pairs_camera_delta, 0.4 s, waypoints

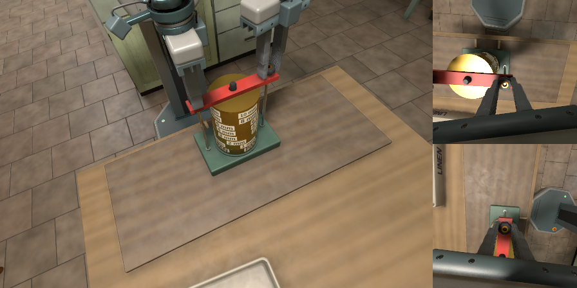R -48 -103 507, 10 53 84, -34 -78 52, 30. L 121 -174 533, 10 53 84, 80 -54 24, 30. Base. Camera 644, -10 -53 -84

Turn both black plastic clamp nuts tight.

R: position x=+1 y=-1 z=+1 rotation rx=-3.5 ry=-18.3 rz=-29.3 grip=+10 | L: position x=-1 y=+0 z=+0 rotation rx=-3.2 ry=-17.8 rz=-29.0 grip=+10 | base forward=+0 left=+0 turn_left=+0.0
